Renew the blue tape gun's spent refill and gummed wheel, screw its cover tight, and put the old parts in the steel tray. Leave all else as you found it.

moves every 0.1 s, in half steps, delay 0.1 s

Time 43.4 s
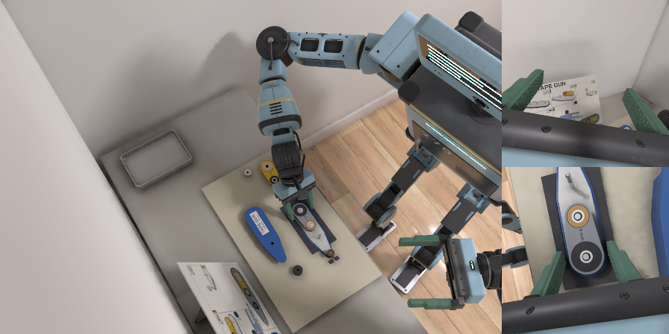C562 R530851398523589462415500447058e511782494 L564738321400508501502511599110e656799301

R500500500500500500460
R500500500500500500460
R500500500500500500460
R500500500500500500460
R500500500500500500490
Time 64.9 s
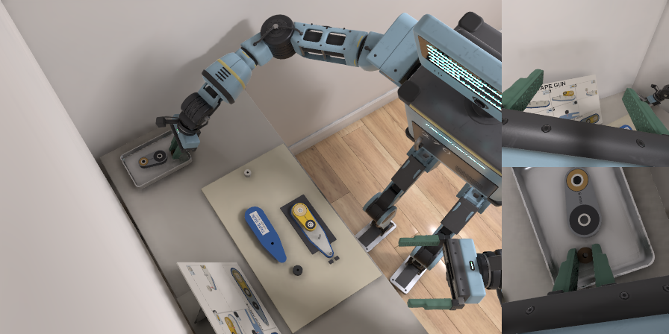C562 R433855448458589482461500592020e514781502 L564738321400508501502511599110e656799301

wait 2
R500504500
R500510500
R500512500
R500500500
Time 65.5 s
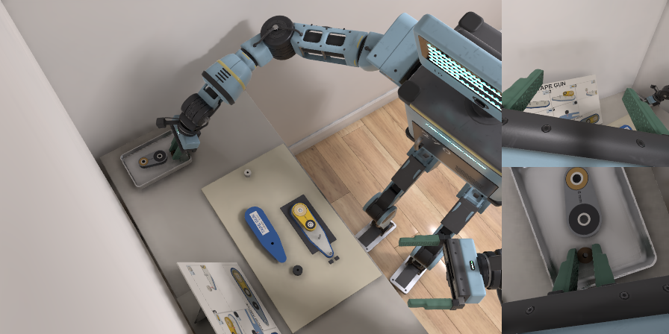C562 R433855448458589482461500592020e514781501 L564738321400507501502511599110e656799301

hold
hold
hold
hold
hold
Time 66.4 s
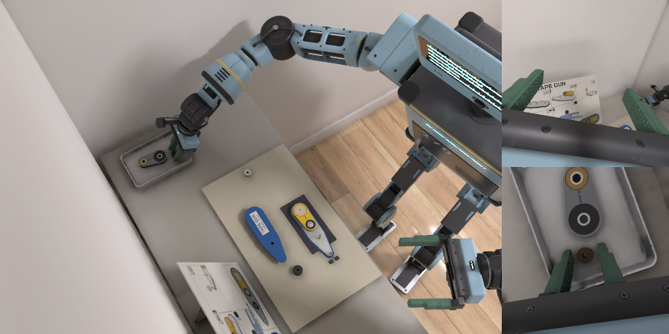C562 R433855448459589482461501592034e514781501 L564738321400508501502511599110e656799301

R500494500
R500478500
R502456499
R505428498
R522414495
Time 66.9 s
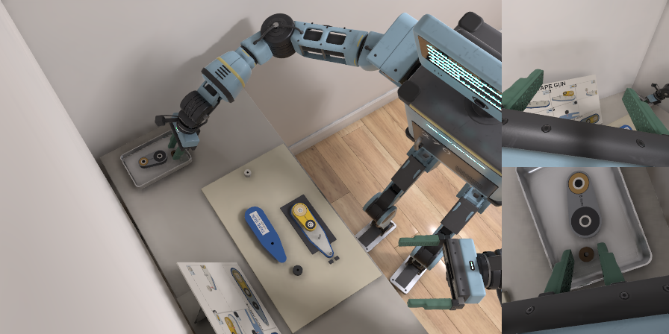C562 R433849448459589482461500592034e515778504 L564738321400508501502511599110e656799301

R556424483499498498500
R590448475500496496500
R607470469
R614488466501496497500
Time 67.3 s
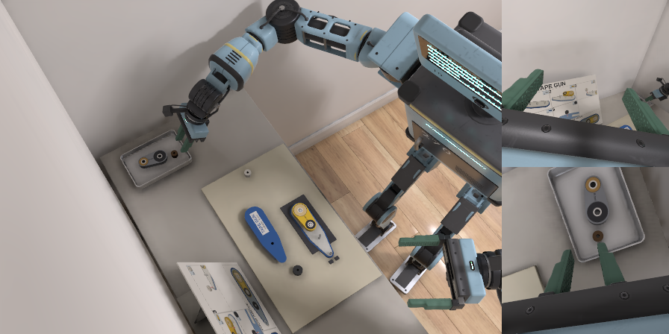C562 R444835445460590482460501592034e518772511 L564738321400507501502511599110e656799301

R618500464502496495500
R620504465502496495500
R619508466500494496500
R612518467500494496500
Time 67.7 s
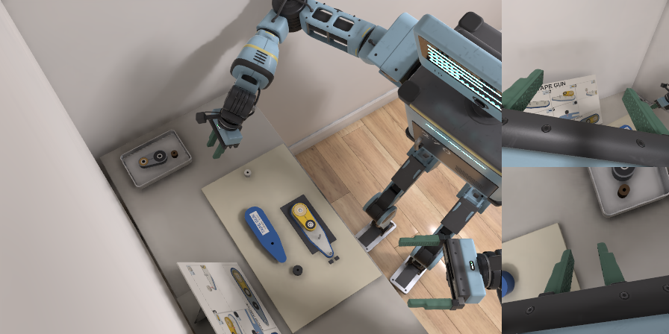C562 R468833438461590482458500591034e521769517 L564738321400508501502511599110e656799301

R593540473502496495500
R568554480
R534554489
R512542497
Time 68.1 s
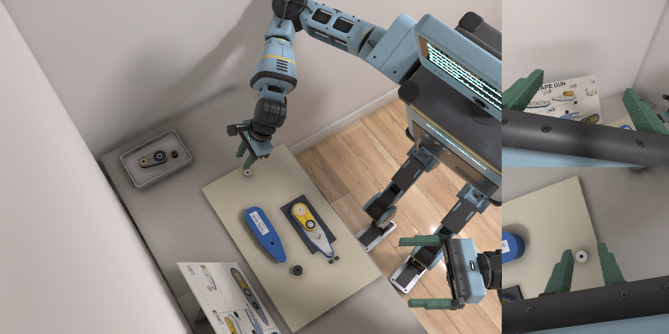C562 R488840432464591481455500589034e521771517 L564738321400508501502510599110e656799301

R501524502
hold
R500500500
hold
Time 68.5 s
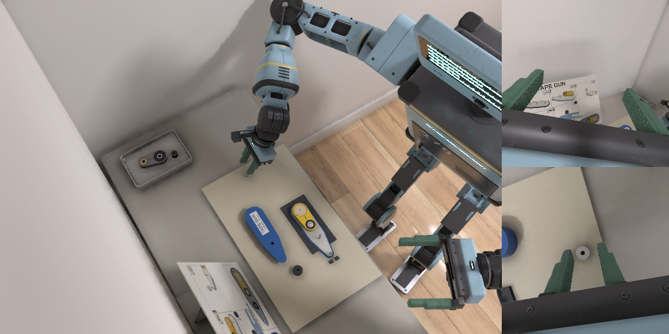C562 R490845432464592481455501589034e521773516 L564738321400508501502511599110e656799301

R501504497500498500500
R501520493501496502500
R503534488503496501500
R503536492e491512484
R501528497500498500500
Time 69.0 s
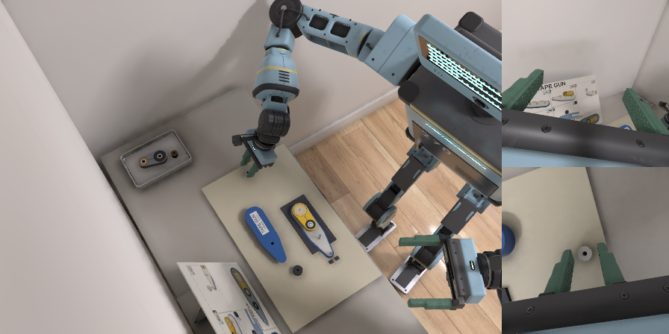C562 R490849431464591481453500588034e520775514 L564738321400508501502511599110e656799301

R498512501
hold
hold
R500500500500500500466
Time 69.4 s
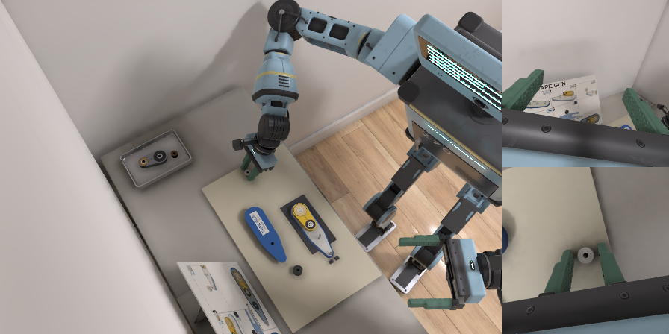C562 R490853430464591481452500588034e519776513 L564738321400508501502511599110e656799301

hold
hold
hold
hold
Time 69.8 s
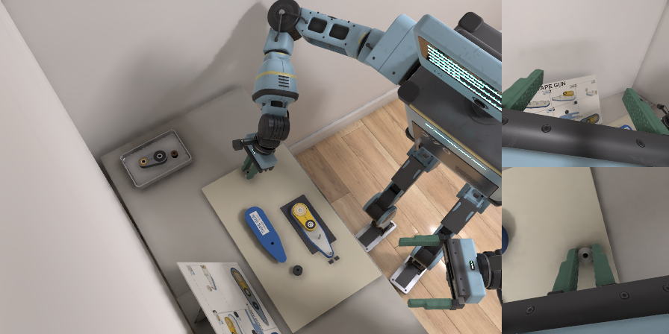C562 R490853430464591481452500588020e519776513 L564738321400508501502511599110e656799301

R500492500
R500480500
R501458497
R504440494
R523436474500490500500
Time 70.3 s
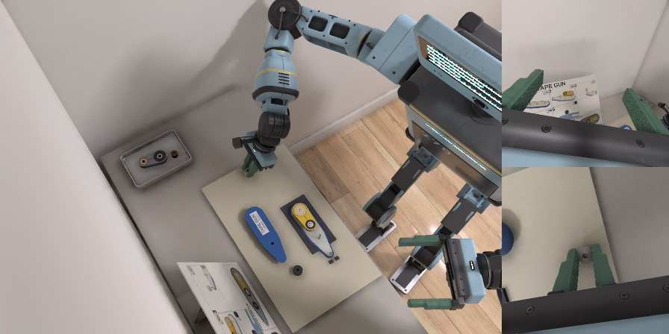C562 R490848430464591481452500588020e520774514 L564738321400508501502511599110e656799301

R550446445500476500500
R568464421500466500500
R576482411500464500500
R580496411502462499500e469532431
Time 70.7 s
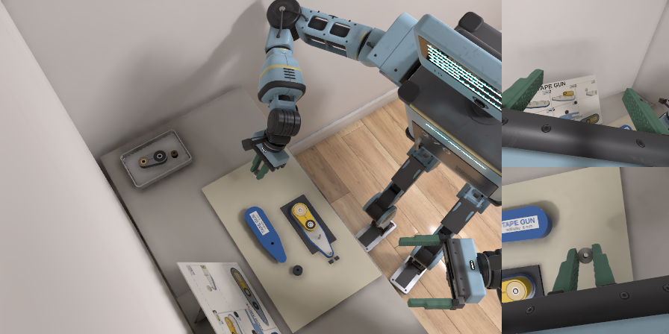C562 R499837420467591475440500580020e517775510 L564738321400507501502511599110e656799301

R580500411500462500500
R580500409499462498500
R582502410499462498500
R580500409500462500500
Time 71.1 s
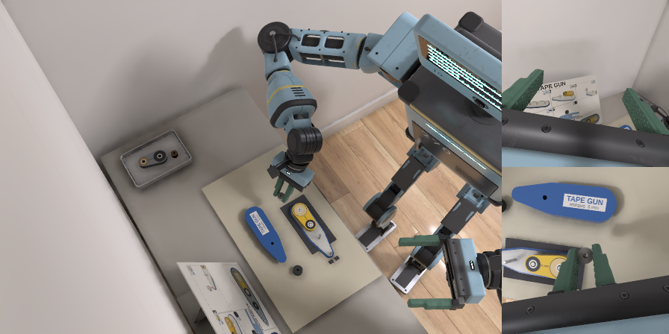C562 R516836401476591468420500560020e511783494 L564738321400508501502511599110e656799301

R580500411500462500500e488526400
R580502411500462500500e493520398
R580504411500460500500e501520396
R578512414499462498500e508522402
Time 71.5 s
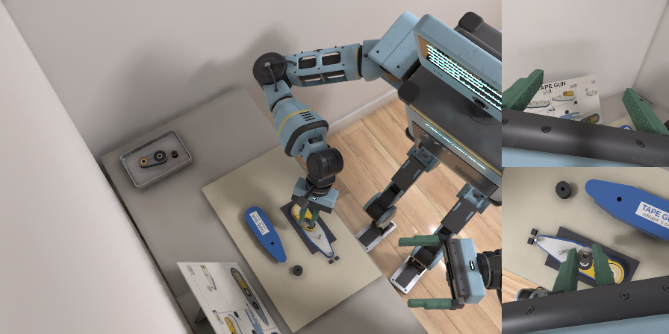C562 R533836382485591462406499535020e508789472 L564738321400508501502511599110e656799301

R570520422499466498500
R547532448500478500500
R521542478
R505534498498498501500
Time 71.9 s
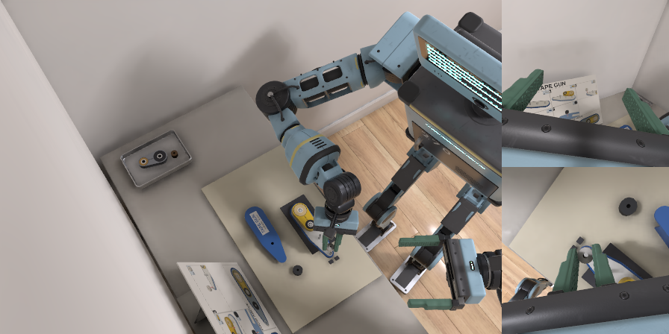C562 R548840366495592460401500512020e511794454 L564738320400508501502510599110e656799300

R499514503
R498502501
hold
hold
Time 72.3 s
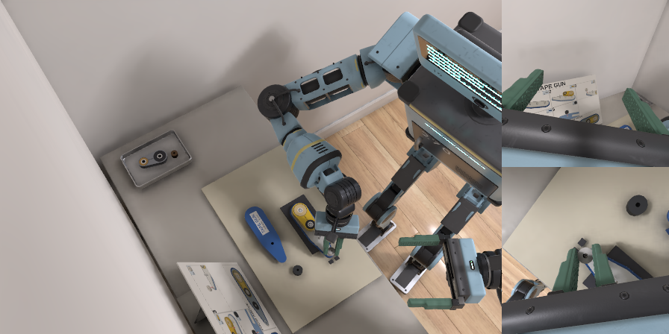C562 R548845366495591460401500511020e512796455 L564738321400508501502511599110e656799301

R501502502
R503506501501500497500
R503510503
R501510502500500500500
R501512502
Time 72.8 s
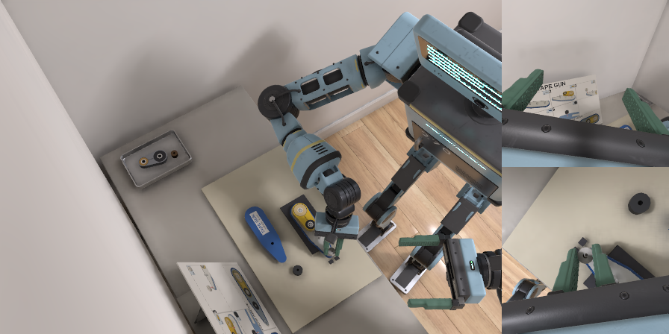C562 R549846366496592460401501511020e512797455 L564738321400508501502511599110e656799300

R500512500
R500512500
R500510500
R500510500
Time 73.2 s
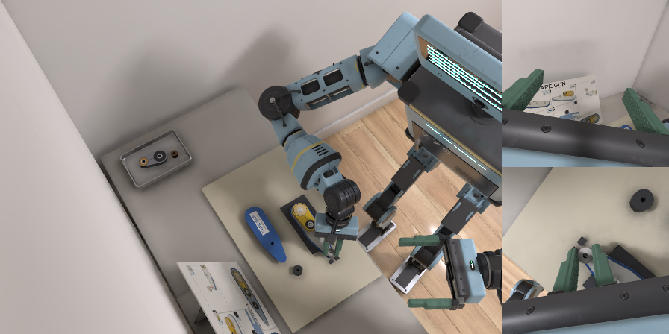C562 R549849366496592460401500511020e512798455 L564738321400508501502511599110e656799300

R500512500
R500512500
R500510500
R500500500
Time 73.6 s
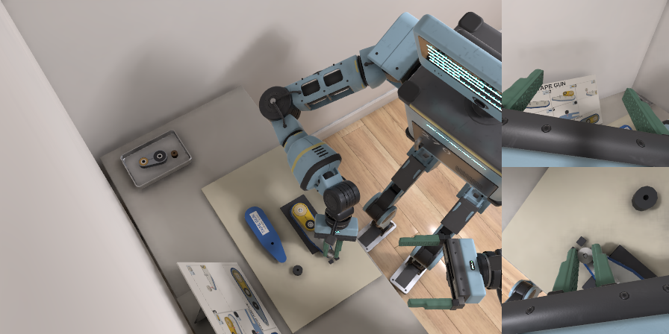C562 R549850366496591460401500511020e513799455 L564738321400507501502511599110e656799301

hold
hold
hold
hold
hold
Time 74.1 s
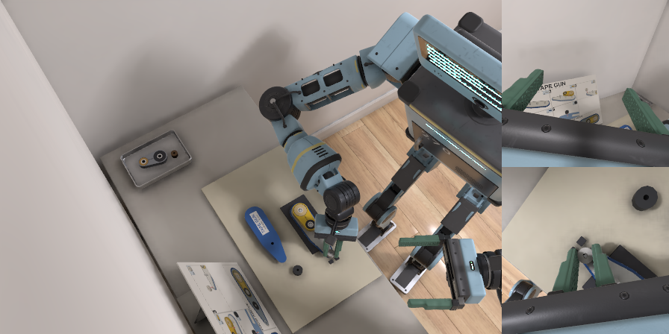C562 R549850366496591460401500511020e513799455 L564738321400508501502511599110e656799300

R500500500500500500540
R500500500500500500540
R500500500500500500540
R500500500500500500534
hold
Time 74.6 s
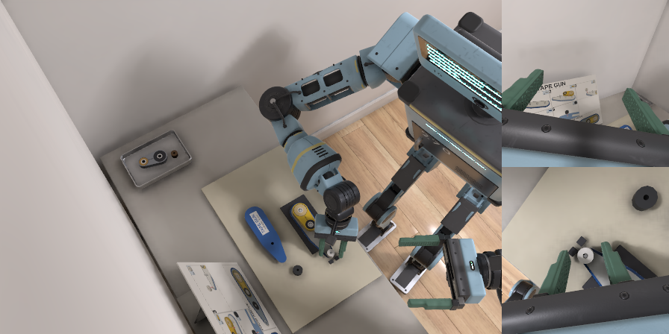C562 R549850366496592460401500511051e513799455 L564738321400508501502511599110e656799300

hold
R500488500
R500466500
R483446506500494500500
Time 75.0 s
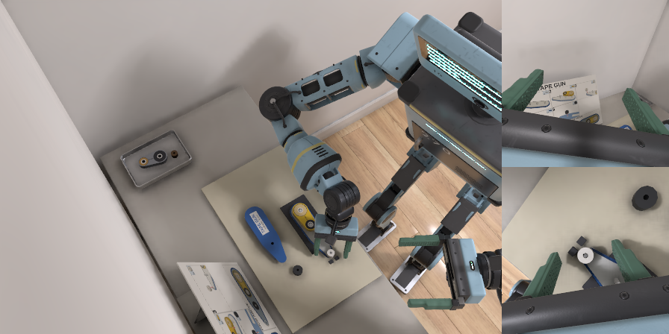C562 R549849366496592460401500511070e513799455 L564738321400508501502511599110e656799300

R453438517500482500500
R420448527500468500500
R397470535499458498500
R387488540499454498500
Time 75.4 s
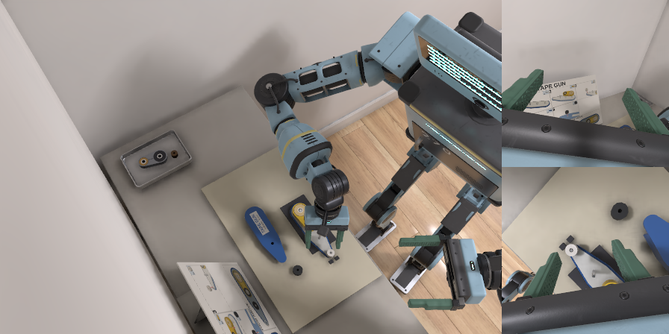C562 R540838369500592460400500498070e509790462 L564738321400507501502511599110e656799300

R385496541497454499500
R388504539498454501500
R392512538498454501500
R417524531498464501500e500494509
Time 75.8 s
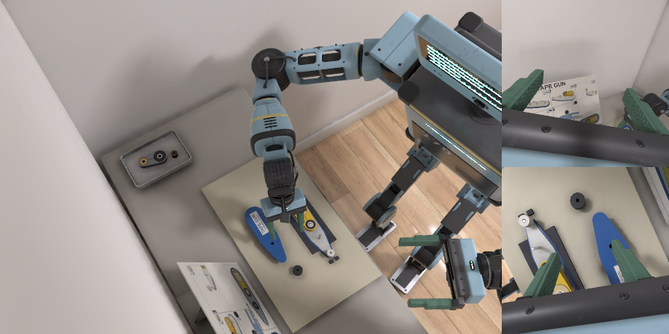C562 R515837378515591462406500465070e507784476 L564738321400508501502511599110e656799300

R455538518500480500500
R485536507501492502500
R498520501
hold
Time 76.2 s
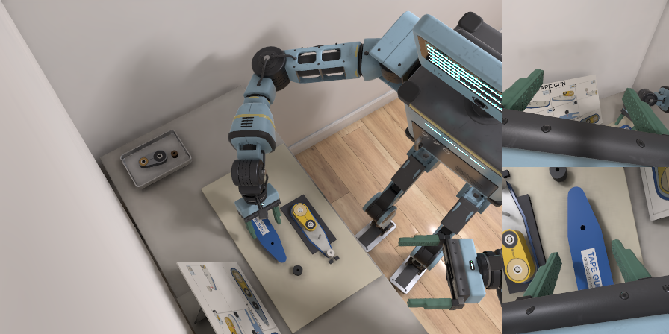C562 R504844382522591465414501449070e508785477 L564738321400508501502511599110e656799301

hold
R500522500
R499540498
R500544500
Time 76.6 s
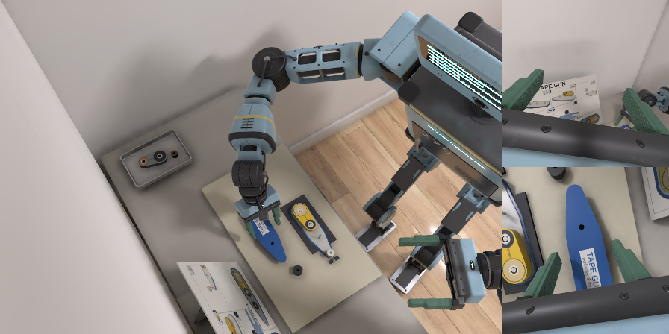C562 R504846382521591465414500449070e508785477 L564738321400507501502511599110e656799301

R500534500
R500520500
R500506500
hold
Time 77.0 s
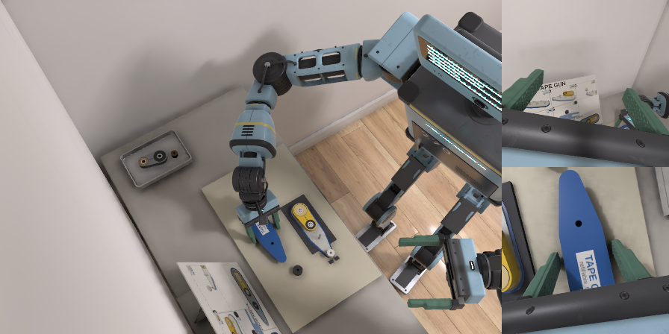C562 R504853382521591465414500449070e509789475 L564738321400508501502511599110e656799301

hold
R500500500500502500460
R500500500500502500460
R500500500500500500460
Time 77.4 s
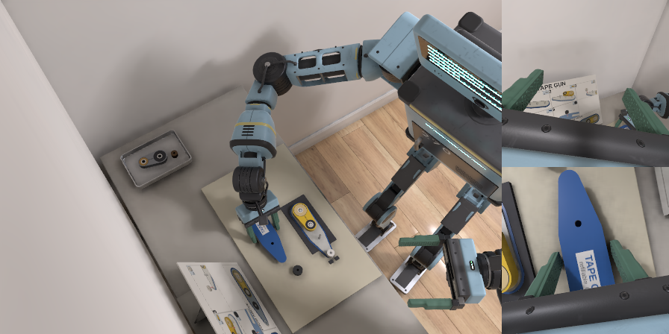C562 R504853382521591465414500450059e509789476 L564738321400508501502511599110e656799301

R500500500500500500460
R500498500500500500490
R500488500500500500490
R500476500500500500490
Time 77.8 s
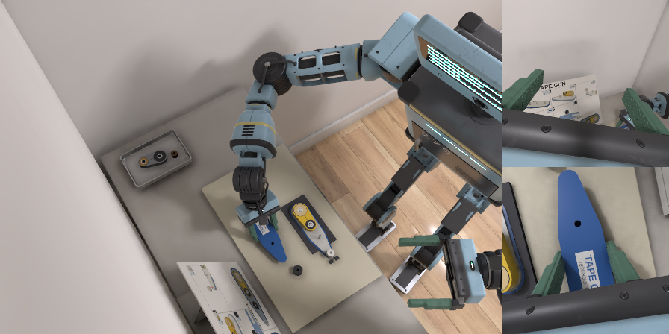C562 R504853382521591465414500449055e509789476 L564738321400508501502511599110e656799301

R500456500
R508442499
R539438504
R575446510500498500500
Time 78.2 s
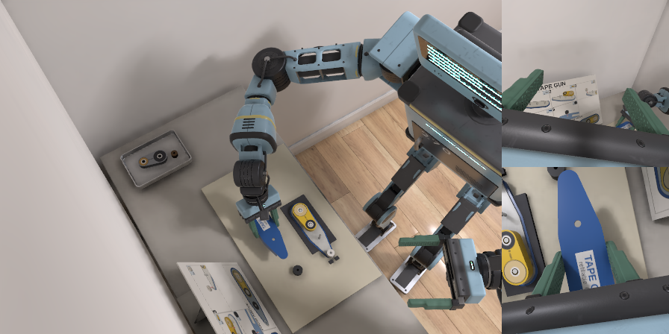C562 R505843382520591465414500450055e508785477 L564738321400508501502511599110e656799301

R601468516
R613492517
R609516517e503506507
R590532514501498497500
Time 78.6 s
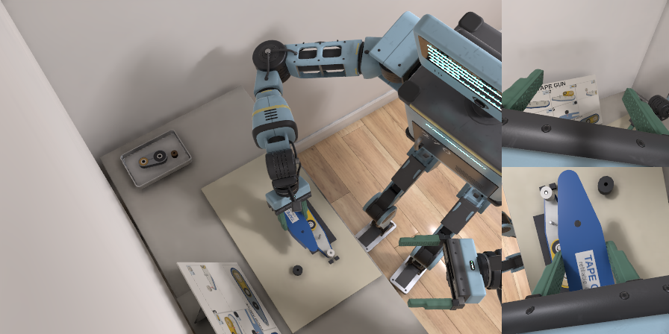C562 R530838386520591465414499449055e508784482 L564738321400507501502511599110e656799301

R553542507
R519542503
R501526502500500500500
R498510501
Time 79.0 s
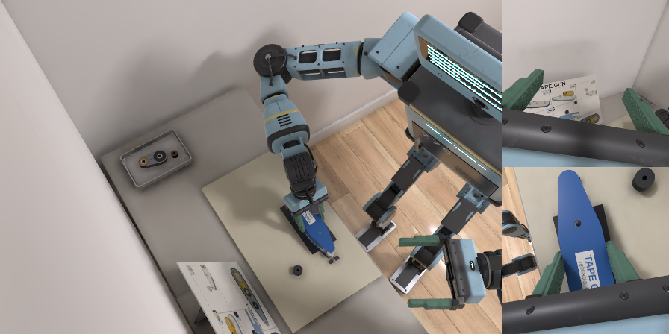C562 R536846387521591465414500449055e509787481 L564738321400508501502510599110e656799300

hold
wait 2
R502502499
R504506498
R504510498500498500500
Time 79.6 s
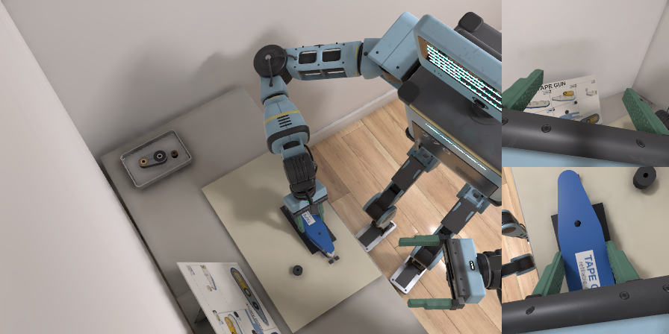C562 R536846387521591465414500449055e509788481 L564738321400508501502511599110e656799300

R504510498
R502510499
R500510500
R500510500
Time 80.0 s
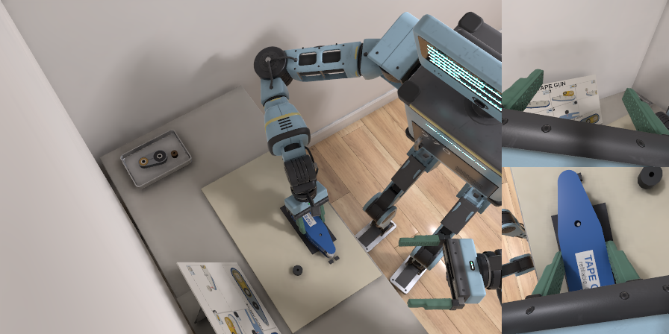C562 R537848387521591465415500448055e509789481 L564738321400508501502511599110e656799300

R500510500
R498510501
R499510503
R501510502
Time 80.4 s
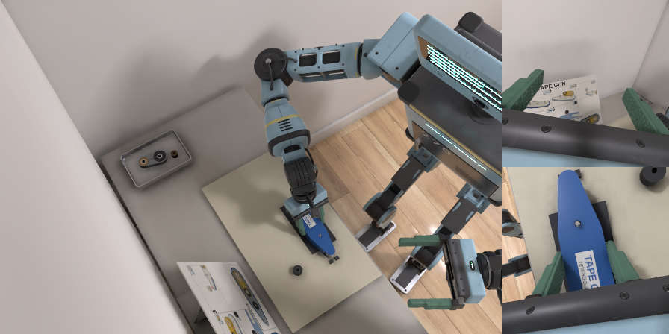C562 R537851386521591465415500448055e510790481 L564738321400508501502511599110e656799300

R500510500
hold
hold
R500500500
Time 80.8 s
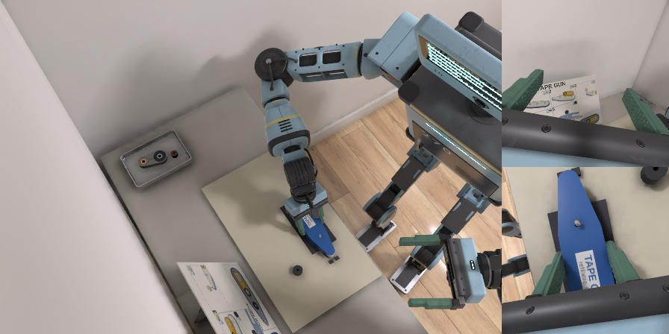C562 R537851387521591465415500448055e510790481 L564738321400507501502511599110e656799301

hold
hold
hold
hold
hold
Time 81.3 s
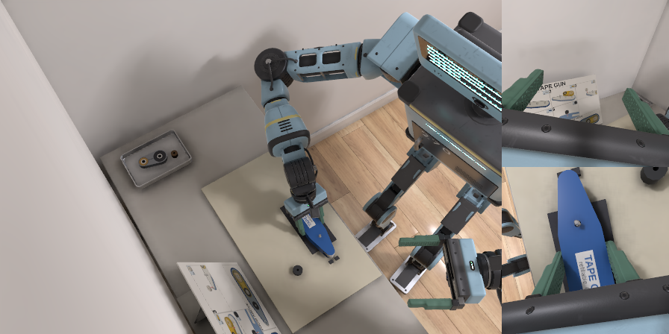C562 R537851387521591465415500448055e510790481 L564738321400508501502511599110e656799300

R500500500500500500514
R500500500500500500513
hold
hold
